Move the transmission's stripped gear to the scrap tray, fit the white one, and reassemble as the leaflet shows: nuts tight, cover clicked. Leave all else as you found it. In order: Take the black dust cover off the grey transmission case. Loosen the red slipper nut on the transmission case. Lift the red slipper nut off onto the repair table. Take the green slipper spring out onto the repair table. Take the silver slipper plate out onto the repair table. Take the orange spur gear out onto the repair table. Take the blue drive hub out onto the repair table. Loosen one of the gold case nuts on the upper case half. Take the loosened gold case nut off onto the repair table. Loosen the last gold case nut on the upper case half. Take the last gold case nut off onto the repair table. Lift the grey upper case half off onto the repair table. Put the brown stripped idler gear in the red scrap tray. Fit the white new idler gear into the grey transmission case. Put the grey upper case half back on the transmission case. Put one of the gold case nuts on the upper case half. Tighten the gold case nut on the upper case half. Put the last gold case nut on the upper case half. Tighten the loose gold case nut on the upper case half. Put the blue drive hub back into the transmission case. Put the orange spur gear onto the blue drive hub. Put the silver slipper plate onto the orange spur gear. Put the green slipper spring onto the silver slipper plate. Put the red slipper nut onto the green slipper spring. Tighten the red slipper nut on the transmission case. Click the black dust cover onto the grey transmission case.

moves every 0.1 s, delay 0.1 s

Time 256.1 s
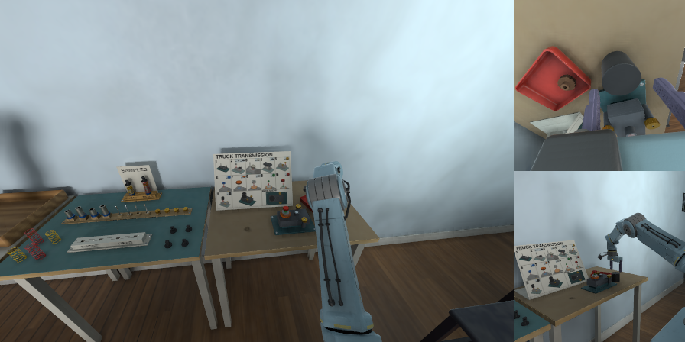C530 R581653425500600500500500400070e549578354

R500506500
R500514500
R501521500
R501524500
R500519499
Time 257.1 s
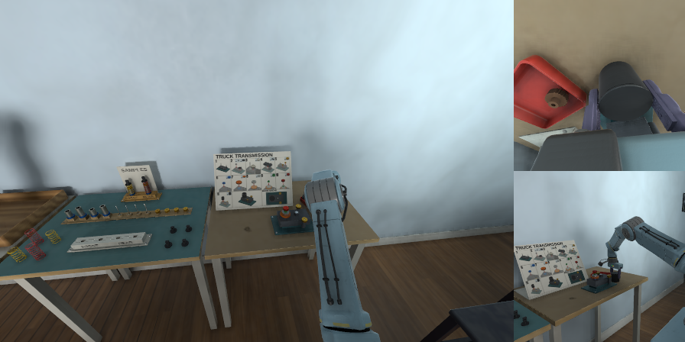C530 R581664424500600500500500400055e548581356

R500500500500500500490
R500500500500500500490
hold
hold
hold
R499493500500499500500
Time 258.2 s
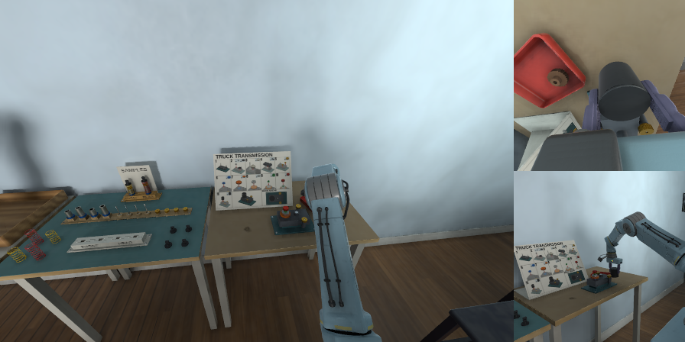C530 R575651423500600500523500403053e545571350

R453461490500448500500
R452467488499446500500
R454472486499445500500
R456477485500444500500
R459482485500445500500
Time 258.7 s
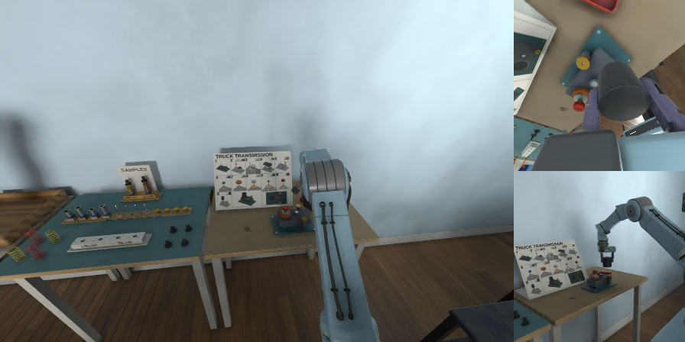C530 R550632417500600500594500466053e539555339

R461487484500445500500
R464495484500445500500
R469503486500449500500
R477516490500460500500
R486527494500474500500
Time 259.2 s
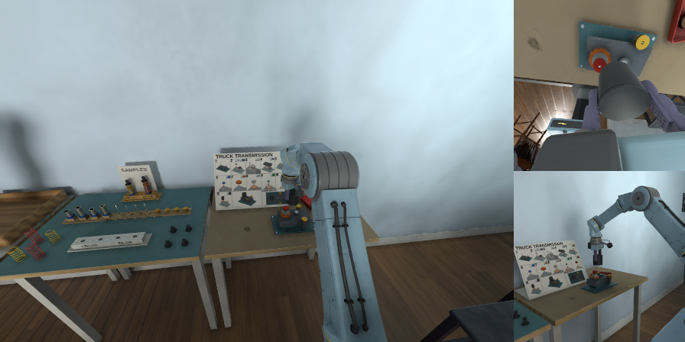C530 R531629409500600500580500560053e537549333

R494530497500487501500
R498526499
R500517500
R501509500
R501504500
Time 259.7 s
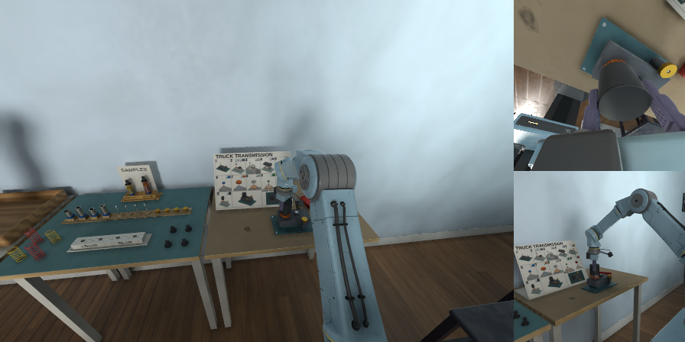C530 R529642408499600500568500573054e538553336

R500503500
hold
R500501500
hold
hold
hold
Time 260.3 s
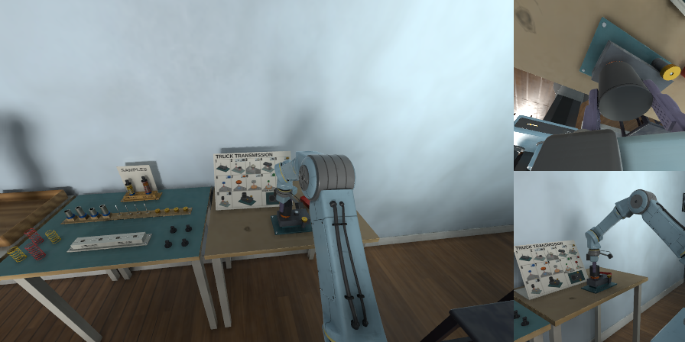C530 R529643408499600500568500573056e538553337

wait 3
R501502500
R501504500
R500506500
R500507500
R500508500
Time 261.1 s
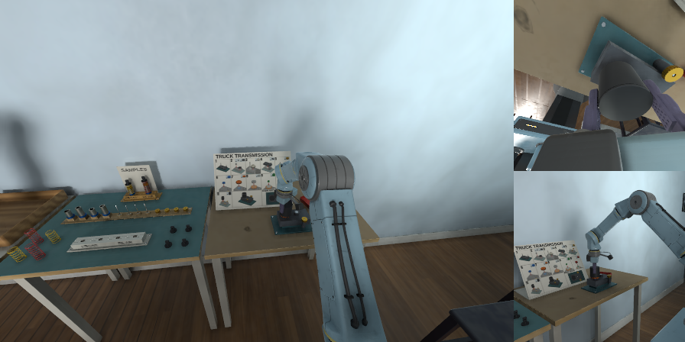C530 R529645408499600500568500573056e538554337

R500508500
R500508500
R500508500
R500507499
R500509499
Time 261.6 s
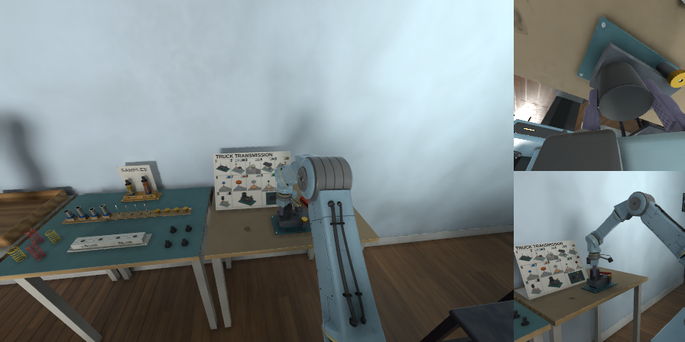C530 R529648408500600501569499573056e538555339

R500511500
R500512500
R499512500
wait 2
R500510500
R500507500
R499503500
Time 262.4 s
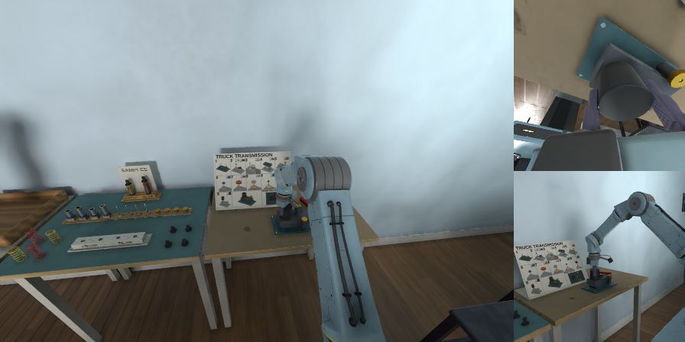C530 R529648408500600501569499573056e537555339

R499500499
R499498499
R499497499
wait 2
R499497499499499500510
R499497499499499500507
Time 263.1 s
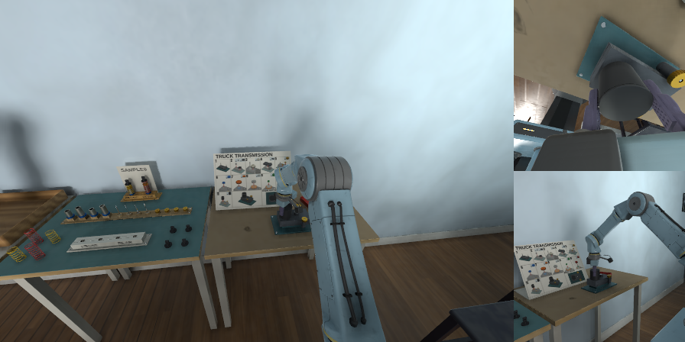C530 R529648408500600500569500573056e537555338

R500498500500500500500
hold
R499498499500500500507
R497493497
R497484496
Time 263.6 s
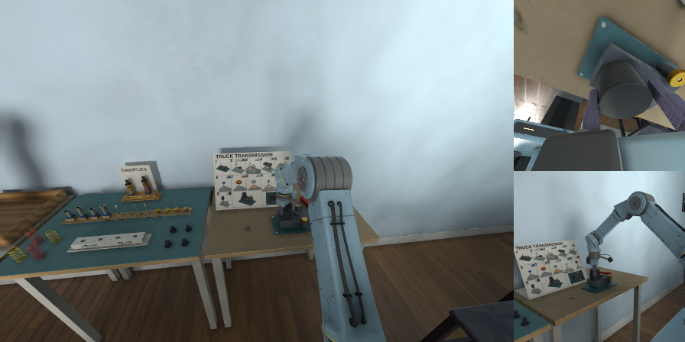C530 R529647407500600500568500573067e537554337

R499473498
R500462495
R501456486
R502456474
R504463462499500500500
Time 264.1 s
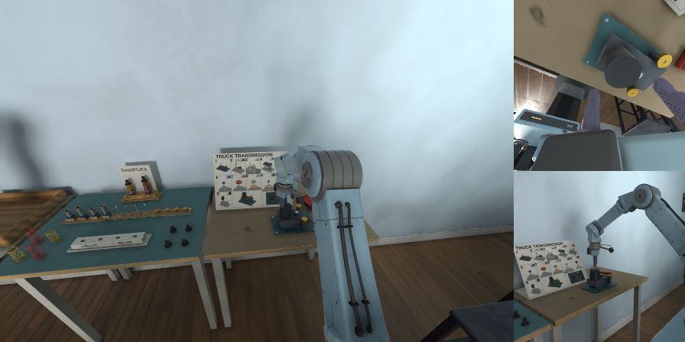C530 R528629403500600501568499573070e538543326

R504474456
R504484457
R503494466
R503501477
R501503487
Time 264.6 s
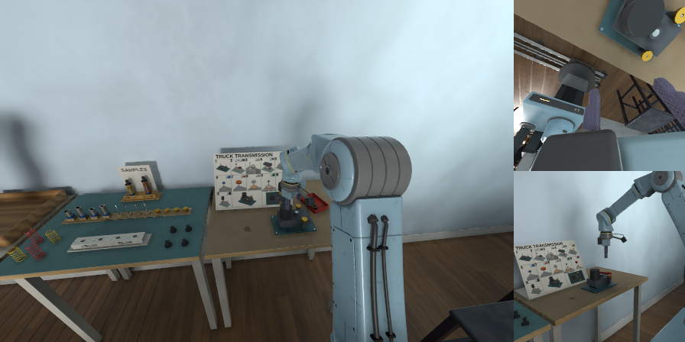C530 R531619382500600500568500573070e540532309

R500502495
hold
hold
hold
hold
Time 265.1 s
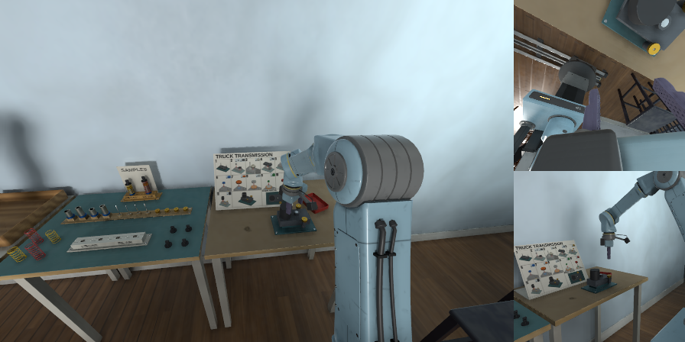C530 R531620380500600500568500573070e540532308

hold
hold
hold
hold
hold
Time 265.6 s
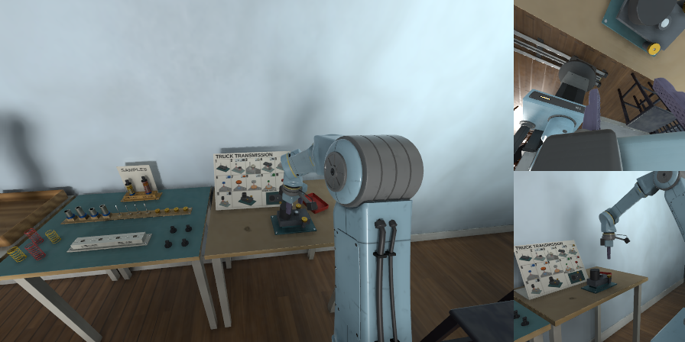C530 R531620380500600500568500573070e540532308

done
